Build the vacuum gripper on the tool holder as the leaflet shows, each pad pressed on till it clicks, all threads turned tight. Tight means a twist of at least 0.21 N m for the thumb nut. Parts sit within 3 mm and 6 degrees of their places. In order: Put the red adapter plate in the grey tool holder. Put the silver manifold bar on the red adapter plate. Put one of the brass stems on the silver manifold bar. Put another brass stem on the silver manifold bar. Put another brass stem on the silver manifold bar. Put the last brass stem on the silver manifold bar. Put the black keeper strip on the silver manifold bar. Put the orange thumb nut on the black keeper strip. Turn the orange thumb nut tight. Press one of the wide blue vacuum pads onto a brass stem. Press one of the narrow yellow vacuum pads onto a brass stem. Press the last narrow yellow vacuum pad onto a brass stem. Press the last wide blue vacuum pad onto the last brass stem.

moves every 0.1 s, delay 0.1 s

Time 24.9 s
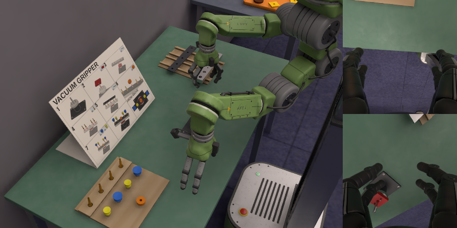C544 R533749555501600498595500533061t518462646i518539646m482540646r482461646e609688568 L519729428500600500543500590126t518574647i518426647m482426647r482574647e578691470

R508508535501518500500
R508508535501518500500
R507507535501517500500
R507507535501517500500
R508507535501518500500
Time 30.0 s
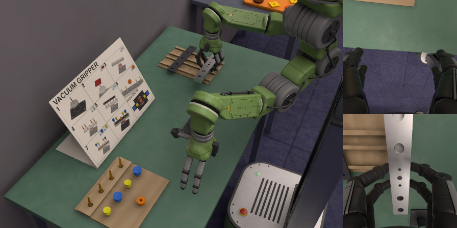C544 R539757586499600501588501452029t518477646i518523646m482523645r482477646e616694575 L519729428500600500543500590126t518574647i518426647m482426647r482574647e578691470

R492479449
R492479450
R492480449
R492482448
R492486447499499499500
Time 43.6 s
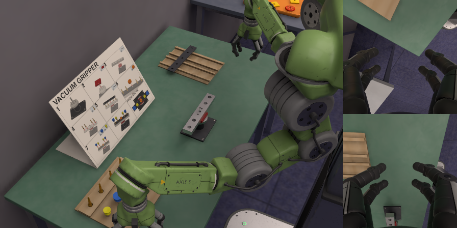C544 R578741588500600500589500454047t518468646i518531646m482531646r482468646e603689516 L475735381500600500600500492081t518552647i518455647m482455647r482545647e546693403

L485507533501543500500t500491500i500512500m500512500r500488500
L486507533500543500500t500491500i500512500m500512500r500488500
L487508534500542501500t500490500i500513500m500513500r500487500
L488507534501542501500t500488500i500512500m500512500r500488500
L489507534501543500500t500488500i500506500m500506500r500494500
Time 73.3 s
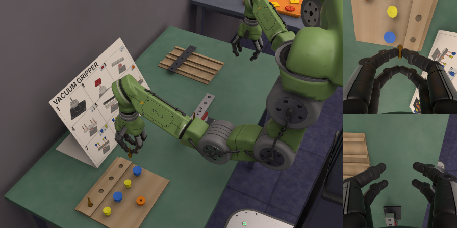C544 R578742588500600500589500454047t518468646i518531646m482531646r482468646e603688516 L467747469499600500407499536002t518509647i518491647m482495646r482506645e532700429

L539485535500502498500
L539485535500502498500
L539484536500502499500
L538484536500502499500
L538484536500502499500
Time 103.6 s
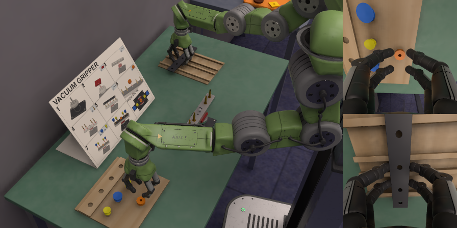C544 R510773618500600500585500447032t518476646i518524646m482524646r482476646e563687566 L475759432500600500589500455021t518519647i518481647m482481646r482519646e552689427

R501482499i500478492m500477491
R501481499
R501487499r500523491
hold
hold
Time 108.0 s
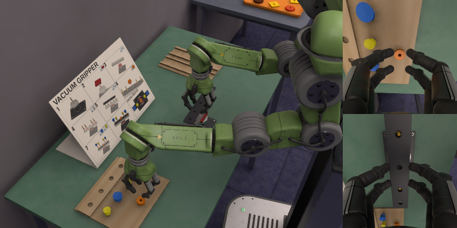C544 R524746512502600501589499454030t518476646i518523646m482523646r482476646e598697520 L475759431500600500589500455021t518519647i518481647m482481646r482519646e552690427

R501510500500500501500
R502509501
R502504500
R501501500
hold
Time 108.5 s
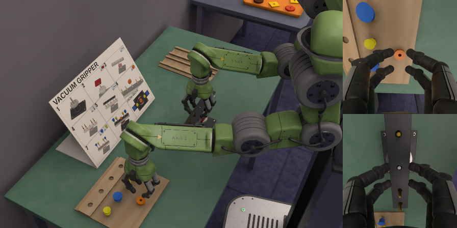C544 R524751512501600501589500454030t518476646i518523646m482523646r482476646e599700520 L475759431500600500589500455021t518519647i518481647m482481646r482519646e552690427

hold
R501500500
R501502500
R501505500
R501507500
R501507500
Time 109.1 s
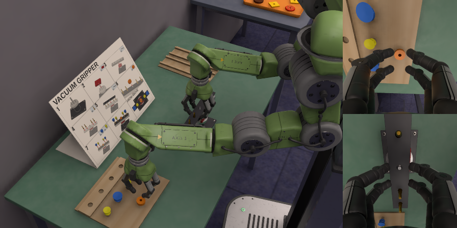C544 R524752512501600501589500454030t518476646i518523646m482523646r482476646e599700520 L475759431500600500589500455021t518519647i518481647m482481646r482519646e552690427

R501507500500501501500
hold
hold
hold
hold
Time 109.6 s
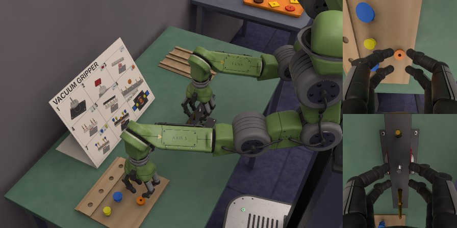C544 R524755512500600501588500453030t518477646i518523646m482523646r482477646e600702520 L475759431500600500589500455021t518519647i518481647m482481646r482519646e552690427

R501501500t500508498i500489497m500488497r500512497 Lt500506500i500494500m500495500r500506500
Rt500499500i500499500m500499500r500501500 Lm500494500
Ri500501500m500501500r500499500 Lt500505500i500495500
Rt500499500i500501500m500501500r500499500
Rt500498500i500502500m500502500r500499500
Rt500497500i500502500m500502500r500498500
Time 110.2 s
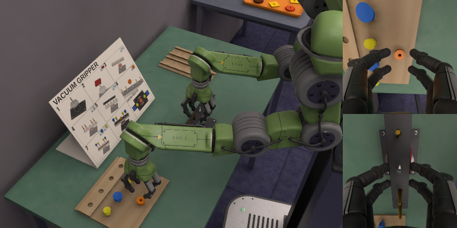C544 R524755512500600501588500453034t518474646i518525646m482525646r482474646e600702520 L475759431500600500589500455033t518525647i518475647m482475647r482525646e551690427

Rt500497500i500503500m500503500r500497500
Rm500503500
Ri500502500m500503500
Rt500499500i500502500r500499500
R501494500r500499500 L500503499
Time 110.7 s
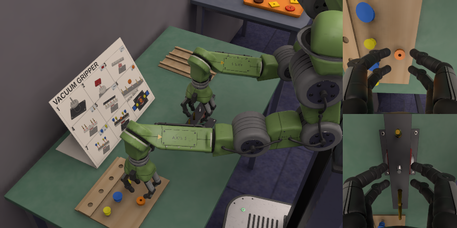C544 R524755512500600501588500453041t518471646i518528646m482529646r482471646e600702520 L475759431500600500589500455033t518525647i518475647m482475647r482525646e552690427

R501484500m500501500 L498511496
R501476501 L498518494
R501472502 L499524495
R500471507500501499500 L499523497
R500476514500503499500 L500519499
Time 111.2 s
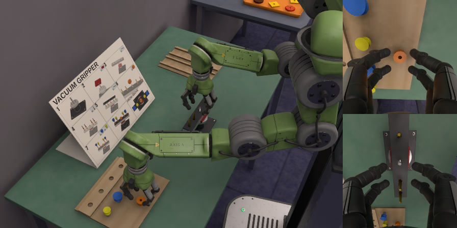C544 R524745513500600501588501453043t518470646i518529646m482530646r482471646e599698520 L473768429501600500589500455034t518525647i518475647m482475647r482525646e550692427

R499484522500505500500 L501512500
R498492529500507500500
R497497537500508500500
R496500544500510500500
R496502550500511500500
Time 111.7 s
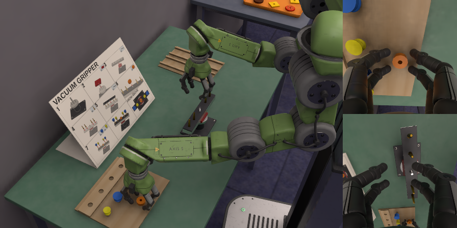C544 R522739528500600500582500443043t518470646i518529646m482530646r482471646e597694522 L473772429500600500589500455034t518525647i518475647m482475647r482525646e549694427

R496503551501511500500e489498510
R495504551501511500500e487498511
R495505550501511500500e485500513
R496506551501512501500e484500516
R496505551501512501500e483499518
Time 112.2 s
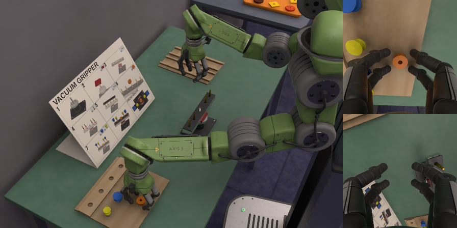C544 R519741556501600500568499427043t518470646i518529646m482530646r482471646e590693528 L473772429500600500589500455034t518525647i518475647m482475647r482525646e549694427

R496505551501511501500e482500520 Le499500500
R495505551501511501500
R495505550501511500500
R495504550501511500500
R495504546501511501500
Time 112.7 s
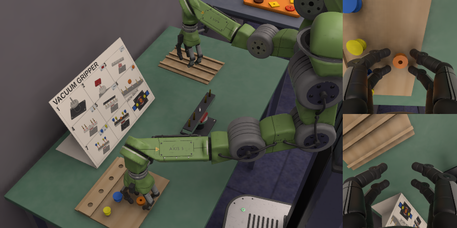C544 R517744584501600499551499414043t518470646i518529646m482530646r482471646e581693540 L473772429500600500589500455034t518525647i518475647m482475647r482525646e549694427

R496504539501509501500
R498503530502507501500
R499501520502505501500
R499500511501503501500
L501500499
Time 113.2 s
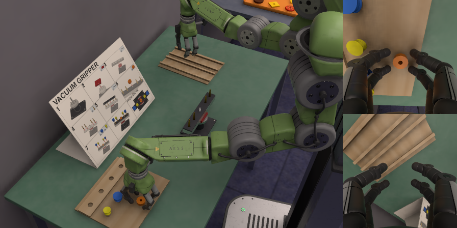C544 R515746602500600500538500408043t518470646i518529646m482530646r482471646e574691551 L473772429500600500589500455034t518525647i518475647m482475647r482525646e549694427

hold
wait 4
R500499499
hold
hold
R501499499
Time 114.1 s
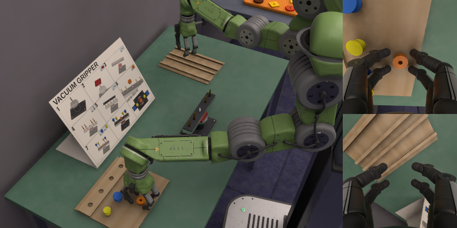C544 R515746602500600500538500408043t518470646i518529646m482530646r482471646e573691552 L473772429500600500589500455034t518525647i518475647m482475647r482525646e549694427

hold
Lt500497500i500503500m500503500r500498500
L501500499t500491500i500509500m500508500r500492500
L501501498t500488500i500512500m500512500r500489500
Lt500489500i500511500m500512500r500489500
Lt500495500i500506500m500505500r500495500
Lt500497500i500504500m500504500r500495500
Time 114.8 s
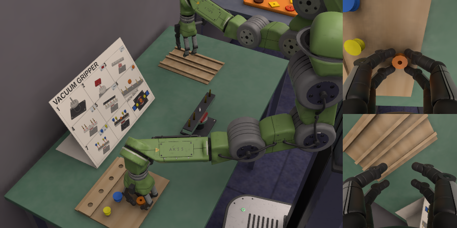C544 R515746602500600500538500408043t518470646i518529646m482530646r482471646e573691551 L473773429500600500589500455011t518513647i518486647m482486647r482515646e549695427

Lt500493497i500510496m500510496r500491497
Lt500499500i500501500m500502500r500498500
Lt500497499i500505498m500505498r500496498
Lt500493497i500510496m500510496r500490496
L501498500i500511495
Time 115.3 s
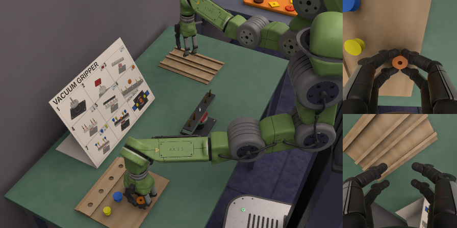C544 R515746602500600500538500408043t518470646i518529646m482530646r482471646e573691551 L473773429500600500589500455002t519509646i518491646m482491646r482510646e549695427

L501490500t500496498i500506497m500506497r500494497
L501481499t499498499i500503498m500502499r500498499
L501478499t499500500i500502499m500500501r500499500
L501480499i500501500m500499501r500500501
L501488500t499500500i500500501m500499500r500501500
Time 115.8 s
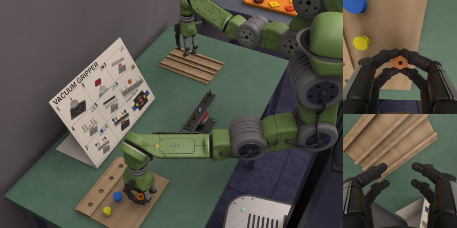C544 R515746602500600500538500408043t518470646i518529646m482530646r482471646e573691551 L473766429500600500589501455000t519508646i518493645m482494645r482507645e550692427

Lt500501500m500498500r500501500
Li500499500
Lm500498501r500502501
L501499500
L505496505499497500500r500501500
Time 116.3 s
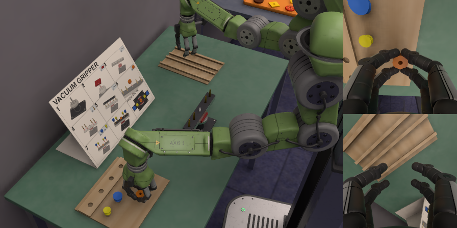C544 R515746602500600500538500408043t518470646i518529646m482530646r482471646e573691552 L473763429500600500589500455001t519509646i518492646m482492645r482509645e550691427

L509493511499494500500t499500500i500501500m500501500r500499500
L513490521500490500500
L517487529501486500500t499499500
L521484534500484500500
L523483537500482500500
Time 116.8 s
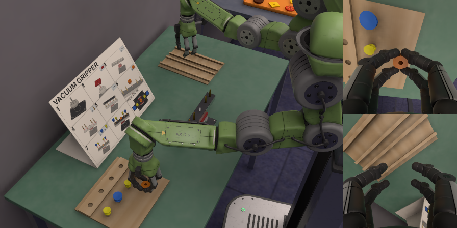C544 R515746602500600500538500408043t518470646i518529646m482530646r482471646e573691551 L477760436500600499594500466001t519509646i518492646m482492646r482509646e555689429

L524483539501482499500t499500500i500499500m500499500r500501500
L524483539501482499500t500501500
L524482538501481499500
L524482538501481499500
L524483538501481499500
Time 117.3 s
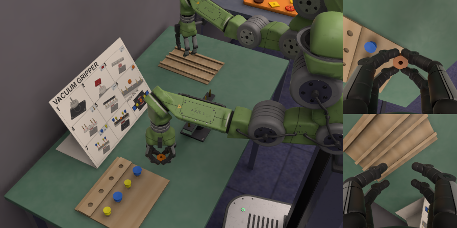C544 R515746602500600500538500408043t518470646i518529646m482530646r482471646e573691552 L491750458499600499600501502002t519509646i518491646m482491646r482509646e564685432

L524483539500482499500t499499500i500502500m500501500r500499500
L524483538500482499500t499498499i500503499m500503499r500497499
L523483538501481499500
L523486538501481499500i500501499m500501499r500499499
L524490538501482500500t500499500
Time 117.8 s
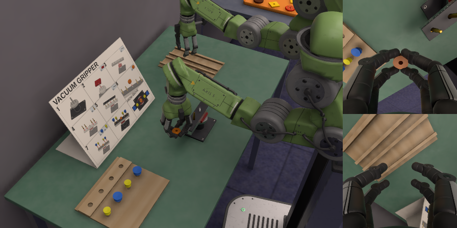C544 R515746602500600500538500408043t518470646i518529646m482530646r482471646e573691552 L504740480500600499593500537001t519509646i518492646m482492646r482509646e567685436

L524494538501482500500
L524497538500482499500t500498499i500503499m500503499r500497499
L523499538500481499500i500504499
L522500537501482500500i500503499
L521499533501484500500
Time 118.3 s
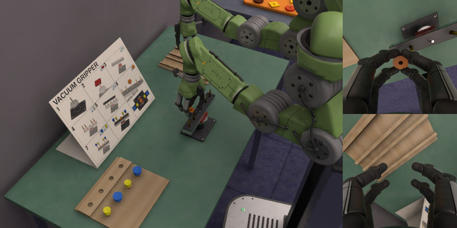C544 R515746602500600500538500408043t518470646i518529646m482530646r482471646e573691551 L517738501500600499575501566000t519508646i518492646m482493645r482509645e567683444

L518500527501486500500
L514505520501489500500
L510511515501492500500i500503499
L506516508501496500500
L502517502
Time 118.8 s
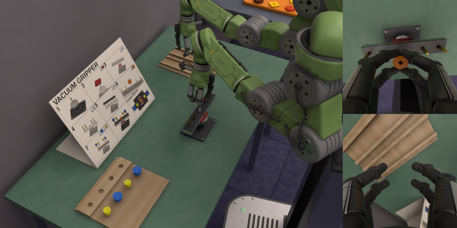C544 R515746602500600500538500408043t518470646i518529646m482530646r482471646e573691551 L525740515500600499558501582000t519509645i518492646m482493645r482509645e567682451

L501510499501500500500
hold
hold
hold
L501501499
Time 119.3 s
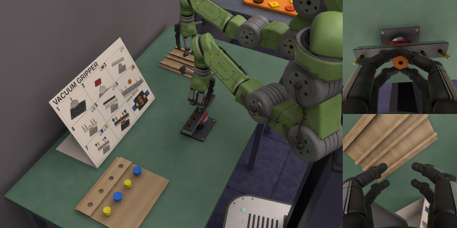C544 R515746602500600500538500408043t518470646i518529646m482530646r482471646e573691551 L526745516500600500556500583000t519509645i518492646m482493645r482509645e567684451

L500503500
Re499499501 L500504500e499508501
Re499498501 L501504499e499510501
R501499498 L501504498
L501504498
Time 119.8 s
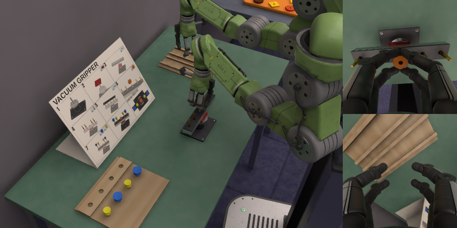C544 R515747602500600500538500408043t518470646i518529646m482530646r482471646e573690551 L526747517500600500556500583000t519509645i518492646m482493645r482509645e566686451

hold
hold
hold
L500501499r500497499
hold
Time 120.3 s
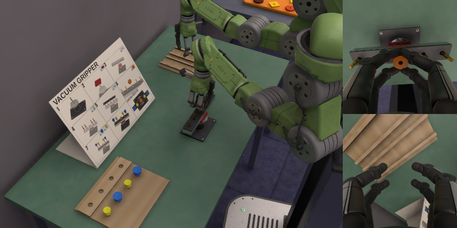C544 R515747602500600500538500408043t518470646i518529646m482530646r482471646e573690551 L526748516500600500556500583000t519509645i518492646m482493645r482508645e567687451

L501501499
L501503499
L501505499r500498500
L500504499500502500500
L501502499501512500500
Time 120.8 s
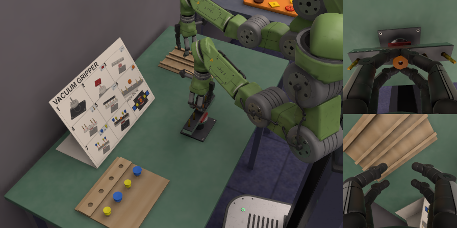C544 R515746602500600500538500408043t518470646i518529646m482530646r482471646e573690551 L526750516500600500556500583000t519508645i518492646m482493645r482508645e567688451

L501500499501524501500t499499500i500502499m500501499
L501500499500537501500m500501500r500499500
L501500499500546500500t499500501i500501500m500500501
L501500499500551500500t500501501r500501500
L501501499500552500500i500501500m500499500
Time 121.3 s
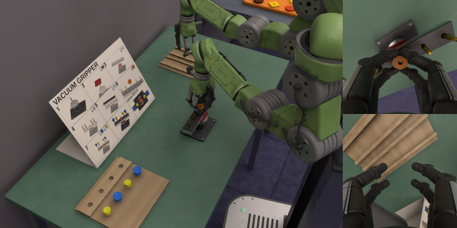C544 R515747602500600500538500408043t518470646i518529646m482530646r482471646e573690551 L526750516500600500590500543000t519508646i518492646m482492646r482508646e567690451

L501501499500551500500i500500499
L501501499500551500500
L501500499500552500500i500499500
L501500499500552500500r500501501
L501500499500552500500t499502501
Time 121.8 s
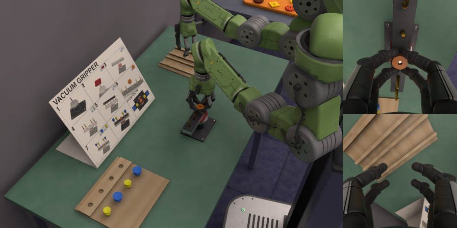C544 R515746602500600500538500408043t518470646i518529646m482530646r482471646e573690551 L526750516500600500591500458001t519508646i518491646m482492645r482509646e567693451

L501500498500552500500t499502500m500498501
L501500498500552500500
L501500499500551500500
L500500499500552500500i500501500
L501500499500552500500t500498500i500504499m500502500r500497499
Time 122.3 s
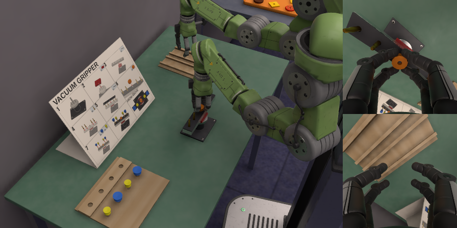C544 R515747602500600500538500408043t518470646i518529646m482530646r482471646e573690551 L526750516500600500507500400004t519509646i518490646m482492646r482510646e567697451

L501500498500552500500t500497499i500505498m500504499r500495498
L501500499500552500500i500505498
L501500499500552500500i500503499m500502499r500497499
L501500498500551501500t499500500i500502499m500500499r500499499
L500500498500551501500t500499500i500503500r500499500
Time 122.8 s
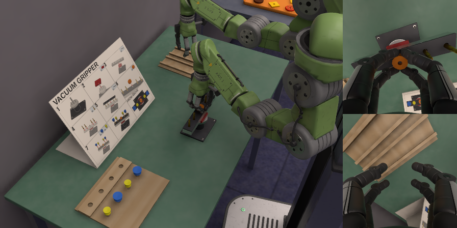C544 R515747602500600500538500408043t518470646i518529646m482530646r482471646e573690551 L526751517500600500421500439001t519508646i518491646m482493646r482509646e566700452

L501500498500552500500t500501500i500501500m500499500
L501500498500552500500r500501500
L500500499500551500500m500499501
L500500499500552500500i500500499
L500500498500552500500t499498500i500503499m500502500r500497499
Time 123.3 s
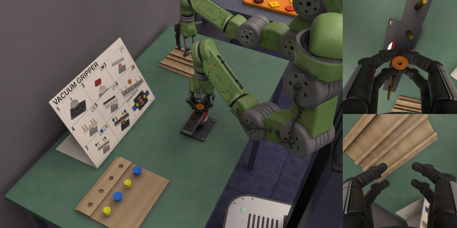C544 R515747602500600500538500408043t518470646i518529646m482530646r482471646e573690551 L526751516500600500403500522002t519509646i518491646m482492645r482509646e566704452

L501500498500552500500t499497499i500506498m500504498r500495498
L500500499500549501500t500496499i500507498m500505498r500493498
L500500499500541500500t500498499i500504498m500503499r500496498
L501499498500531500500t500499500i500502499m500501500r500498499
L500499498501518500500t499500500i500501499
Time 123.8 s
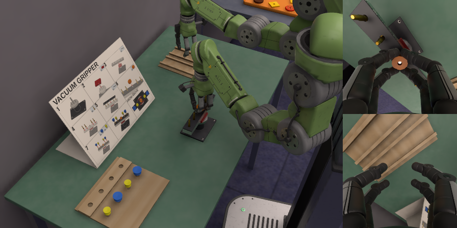C544 R515746602500600500538500408043t518470646i518529646m482530646r482471646e573690551 L526751516500600500467500594000t519508646i518492646m482493645r482508646e565706453

L500500499m500499500r500499500
Lt500501500i500501500
Li500500501r500500501
Lm500499501
Lt500502500i500498500m500497501r500502500
Lt500506501i500494500m500493501r500506500
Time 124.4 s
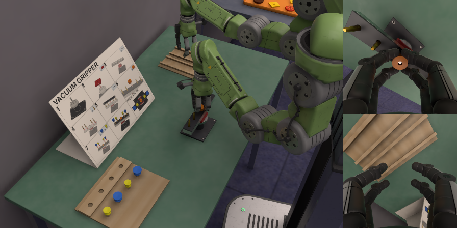C544 R515746602500600500538500408043t518470646i518529646m482530646r482471646e573690551 L526751516500600500482500598002t519509646i518491646m482492645r482510647e565707453

Lt500508501i500491500m500490501r500508500
Lt499507500i500492500m500491501r500507500
Lm500493500
Lt500501500m500498500
hold
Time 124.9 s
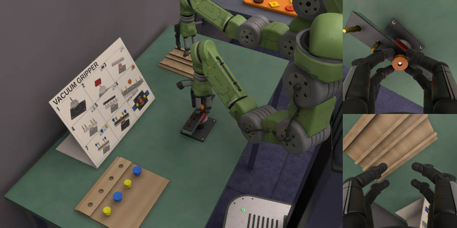C544 R515747602500600500538500408043t518470646i518529646m482530646r482471646e573690551 L526751516500600500482500598020t518518646i518482646m482481646r482518646e565707453

L501499499500498500500
L501499499500487500500
L501499499500475500500
L501499499500461500500
L501500498500451500500
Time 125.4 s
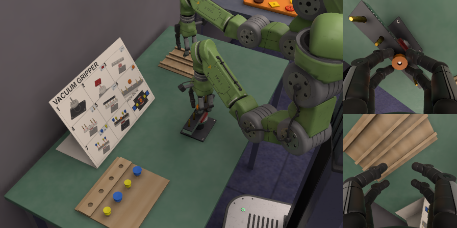C544 R515747602500600500538500408043t518470646i518529646m482530646r482471646e573690551 L526751516500600500457500590020t519518646i518482646m482482646r482518646e565706453

L501499499500447500500
L501499499500446500500
L501499499500446500500
L501500498500445500500
L500499499500445500500
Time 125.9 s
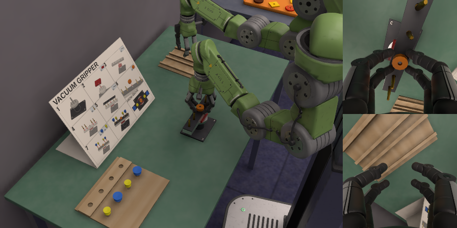C544 R515747602500600500538500408043t518470646i518529646m482530646r482471646e573690551 L526751516500600500401500511020t519518646i518482646m482482646r482518646e566702452

L500500499500446500500
L501499499500446500500e500495500
L501499499500446500500
L501500499500446500500
L501500498500446500500
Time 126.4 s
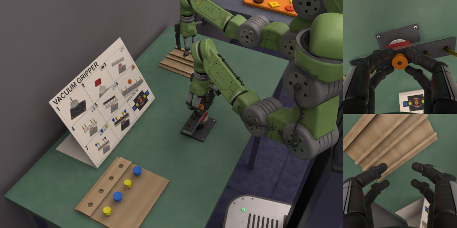C544 R515746602500600500538500408043t518470646i518529646m482530646r482471646e573690551 L526751517500600500432500427020t519518646i518482646m482482646r482518646e566698451

L501499498500446500500
L501499499500446500500
L500499499500446500500
L500499499501446500500
L501500499500446501500e500496499
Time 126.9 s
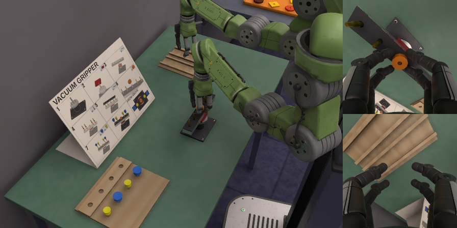C544 R515747602500600500538500408043t518470646i518529646m482530646r482471646e573690551 L526751516500600500537500407020t519518646i518482646m482482646r482518646e566693451

L501500498500446500500
L501499499500446500500
L501499499500446500500
L501499499500446500500
L500499498500445500500e500497500
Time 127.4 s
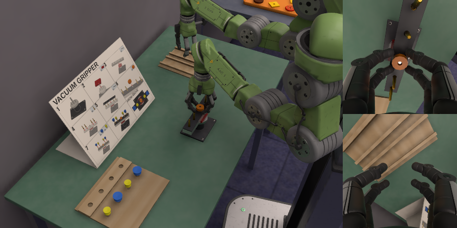C544 R515747602500600500538500408043t518470646i518529646m482530646r482471646e573690551 L526751516500600499599499483020t519518646i518482646m482482646r482518646e567689451

L500499498500446501500
L501499499500448501500e500498500
L501499499500456500500
L501500499501467500500
L501499499500482500500
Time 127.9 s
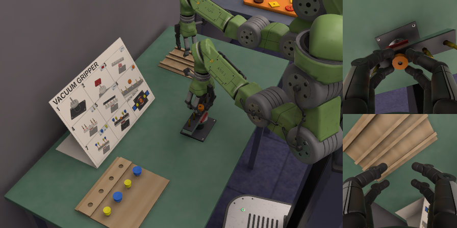C544 R515747602500600500538500408043t518470646i518529646m482530646r482471646e573691551 L526751516500600500573500568020t519518646i518482646m482482646r482518646e567687451

L501500499500494500500
hold
hold
L501498498t500498500i500502500m500502500r500498500
L501497498500501501500t500495500i500504500m500504500r500496500
L501497499m500504500r500496500
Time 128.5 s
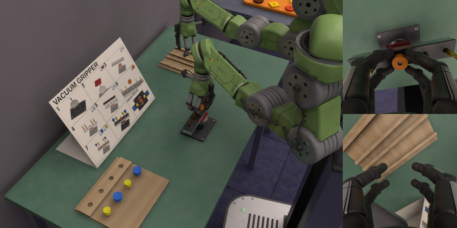C544 R515747602500600500538500408043t518470646i518529646m482530646r482471646e573691551 L526751516500600500565500576020t519518646i518482646m482482646r482518646e567686451

Lt500495500i500504500m500504500r500496500
Li500504500m500504500r500496500
Li500504500m500504500r500496500
Lt500496498i500505498m500506498r500494498
L501500498500502500500t500491496i500511495m500512495r500489495
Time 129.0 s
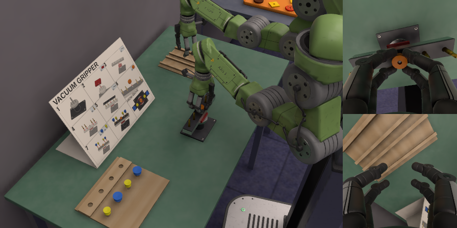C544 R515747602500600500538500408043t518470646i518529646m482530646r482471646e573691551 L526750517499600500566500575008t519512647i518488646m482487647r482512646e567686451

L501500498500513500500t500493497i500507496m500509496r500492496
L500499499500525500500t500493497i500508496m500509496r500492496
L500498499500539500500t499494497i500509496m500508496r500491496
L501498499500549500500t499494497m500509496
L501498499501554500500i500509496m500509496
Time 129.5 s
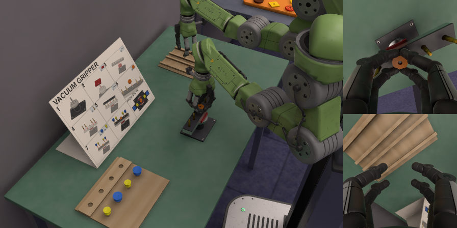C544 R515747602500600500538500408043t518470646i518529646m482530646r482471646e573691551 L526750516500600500588500547000t519507645i518492644m482493644r482508644e567688451

L501498499501555500500t499493497i500511495m500510495r500489495
L501498499500554500500t499492496i500513494m500512494r500487494
L501498499500554500500r500487493
L501498499500554500500m500511494r500488494
L501498499500555500500t500493497i500511495m500510495
